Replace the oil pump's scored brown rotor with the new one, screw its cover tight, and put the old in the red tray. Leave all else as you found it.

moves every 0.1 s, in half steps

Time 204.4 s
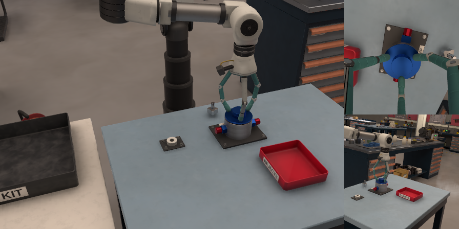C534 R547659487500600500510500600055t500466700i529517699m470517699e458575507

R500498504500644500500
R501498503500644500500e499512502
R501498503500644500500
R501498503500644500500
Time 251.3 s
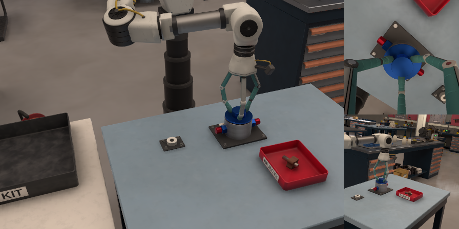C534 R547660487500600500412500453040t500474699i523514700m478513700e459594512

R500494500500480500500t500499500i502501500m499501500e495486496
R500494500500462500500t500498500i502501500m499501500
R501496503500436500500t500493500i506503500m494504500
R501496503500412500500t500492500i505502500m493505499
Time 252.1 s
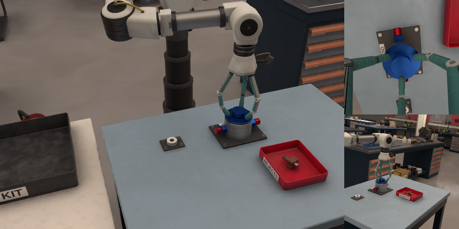C534 R547659487500600500474500403057t500465699i530517700m470518699e458589510

R501498503500354500500
R501498503500354500500e498478495
R503498504500354500500
R501498503500352500500
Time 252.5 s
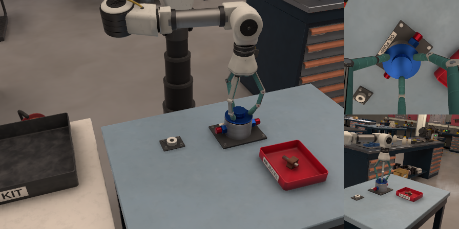C534 R547659487500600500542500409056t500465699i530517700m470518700e458585509

R501498503500352500500
R501498503500352500500e500478496
R501496503500354500500
R501496503500354500500
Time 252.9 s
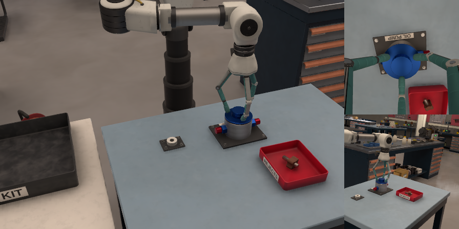C534 R547659487500600500594500467056t500465699i530517700m470518700e458582509

R501498503500354500500
R501498503500352500500e502482496
R501498503500352500500
R501498503500352500500
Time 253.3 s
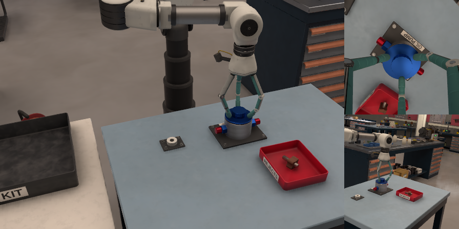C534 R547659487500600501585500553056t500465699i530517700m470518700e458579508

R501498503498354499500
R501498503498354499500e502482496
R501498503498354499500
R501496503499354502500
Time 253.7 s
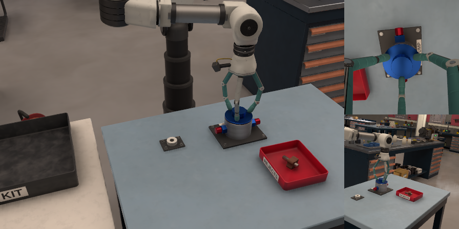C534 R547659487500600500521500598056t500465699i530517700m470518700e458577508

R503498504499362502500
R503496504500374500500
R501498503500396500500
R501498503500418500500
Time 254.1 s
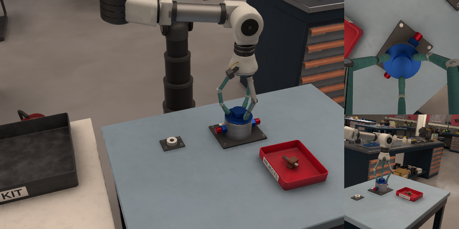C534 R547659487500600500453500588056t500465699i530517700m470518700e458576508

R501498503500448500500
R501498503
hold
hold
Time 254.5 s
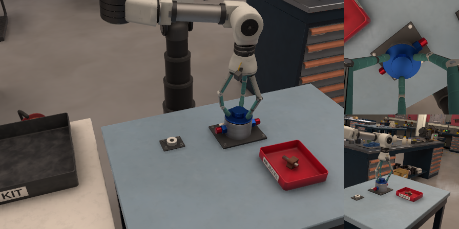C534 R547659487500600500434500576056t500465699i530517700m470518700e458576508

hold
hold
Rt500504500i496497500m504497500
R501500503
R501502503500502500500t500504500i496497500m504497500
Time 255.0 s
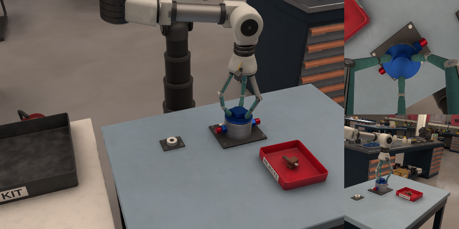C534 R547659487500600500434500575050t500468699i527515700m473516700e458576508

Rt500504500i496498500m504498500
R500502504t500500501i499500500m501500500
R500502504498504499500t500510498i486492496m514492496
R501502503498516499500t500523493i471483489m529483489
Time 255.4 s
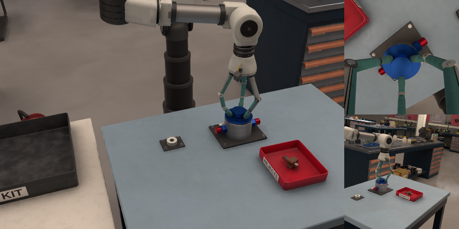C534 R547660487500600500435500576039t500474699i522512699m477513699e458576508

R501502503498532499500t500526491i467481487m533481487e503500499
R502502501500558500500t500518494i475487491m524485491
R502502501500584500500t500515496i478489493m520486493
R501502503500610500500t500514497i479490494m518486494
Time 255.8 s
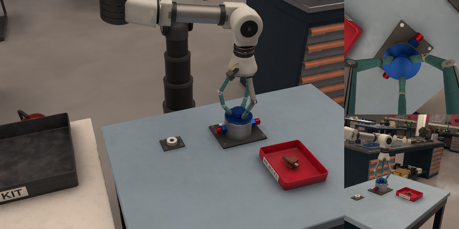C534 R547660487500600500462500593037t500475698i522512698m479514698e458576508

R501502503500630500500t500513497e502512501
R501502503500642500500i480491494m517487494
R502502501500646500500t500512497i482492495m516488495
R501502503500648500500t500511497i482493495m515488495
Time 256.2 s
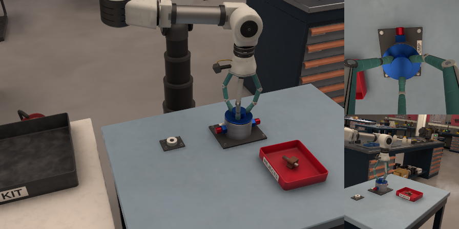C534 R547660487500600500526500597038t500474699i522511699m479513699e458578508

R501502503499650502500i483493495e501514503
R501502503499650502500i483494495m514489495
R499502502499650502500t500512497i482493495m516488495
R499502502500650500500t500513497i481492495
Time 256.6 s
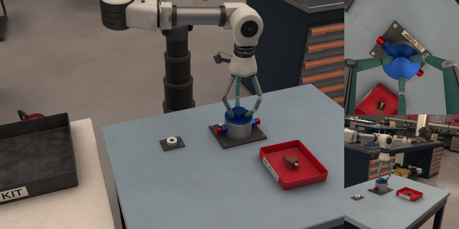C534 R547660487500600500592500539038t500474699i522512699m478513699e458580508

R499502502500650500500i481492494m517487494
R499502502500650500500e498518504
R499502502500650500500t500512497i482492495m516488495
R501502503500650500500
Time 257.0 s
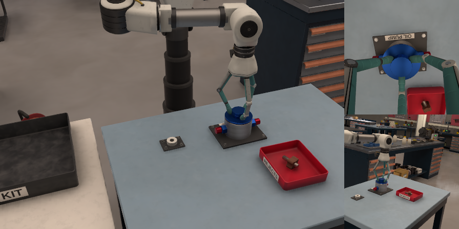C534 R547660487500600500592500461038t500474699i522512699m478513699e458583509

R500502504500650500500
R500502504502650501500e502524505
R500502504502650501500
R500502504500650500500
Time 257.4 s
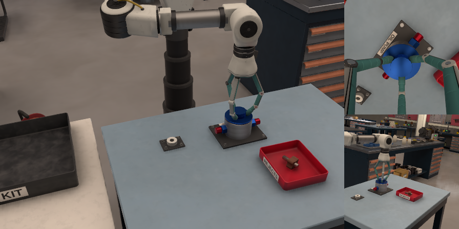C534 R547660487500600500544500410038t500474699i521512699m478513699e458587510

R500502504500648500500e499522506
R500502504500648500500
R500502504500648500500
R500502504500640500500
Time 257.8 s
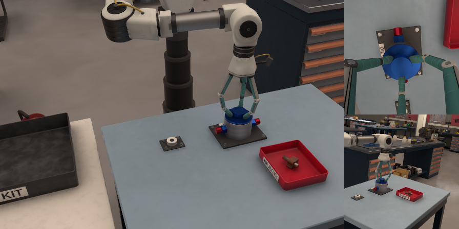C534 R547660487500600500458500409038t500474699i522512699m478513699e458590511

R502502505500628500500t500511497i482493495m515488495e501524507
R503502504501606498500
R503502504501584498500
R503500504501554498500
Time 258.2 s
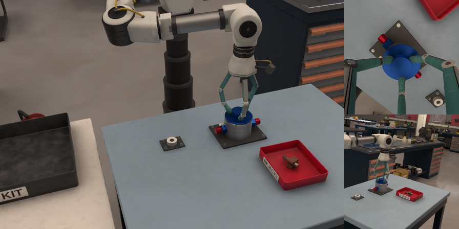C534 R547660487500600500416500446038t500474699i521512699m478513699e459593512

Rt500513497i481492495m517487495
R503500504500512500500
hold
hold
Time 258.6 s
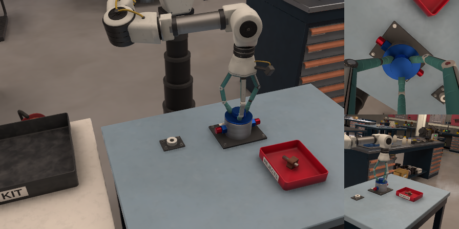C534 R547660487500600500412500453038t500474699i521513699m478513699e459594512

Rt500510497i484493495m514488495
Rt500507498i488495497m511491497
Rt500503499i496498499m504497499
R502496505501498498500t500499500i501500500m500501500
R503494504501496498500i501501500m499501500
R501492503500494500500t500498500i501501500m499501500
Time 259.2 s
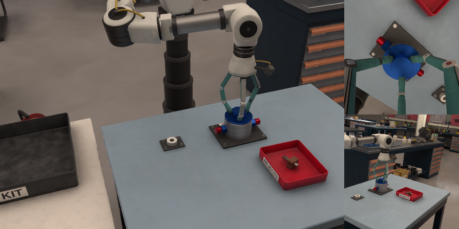C534 R547660487500600500412500453041t500473699i523514699m476514699e459594512

R501492503500480500500t500498500i502501500m498501500
R501492503500464500500t500494500i506503500m495502500
R501496503500436500500i507503500m495502500
R501498503500412500500i505502500e496480494
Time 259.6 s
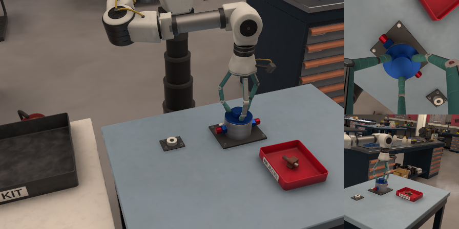C534 R547660487500600500418500443050t500468699i527516699m473516699e459593512

R501498503500388500500
R501498503500372500500t500499501
R501496503500362500500
R501498503500356500500e495474493
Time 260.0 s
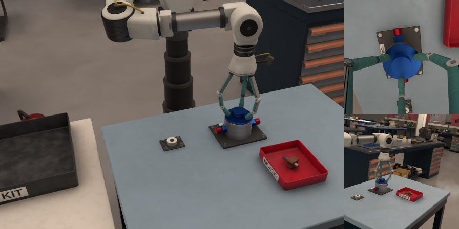C534 R547660487500600500474500404056t500466700i530517699m471517699e459590510

R501498503500354500500
R501498503500354500500
R501498503500354500500
R501498503500354500500e498478495
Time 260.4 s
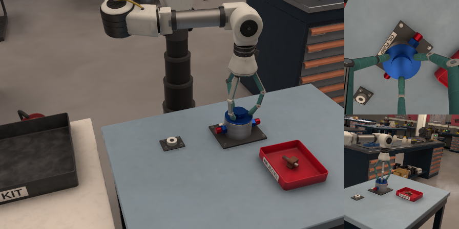C534 R547660487500600500550500413056t500465700i530517699m471517699e458586509

R501496503500354500500
R501498503500354500500
R501498503500354500500
R501498503500354500500e502482496
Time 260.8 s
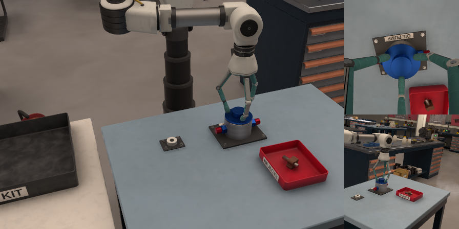C534 R547660487500600500597500475056t500465700i530517699m471517699e458583509

R501498503500356500500
R501496503500356500500
R501498503500354500500
R501498503500354500500e499482497
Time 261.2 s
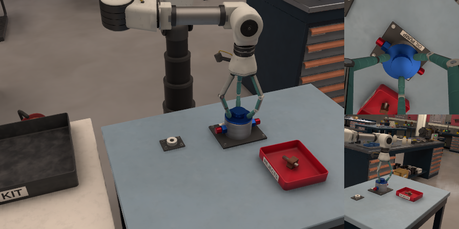C534 R547660487500600500586500551056t500465700i530517699m471517699e458581508

R501498503500354500500
R501496503498354499500
R501498503498354499500
R501498503500356500500e496484498
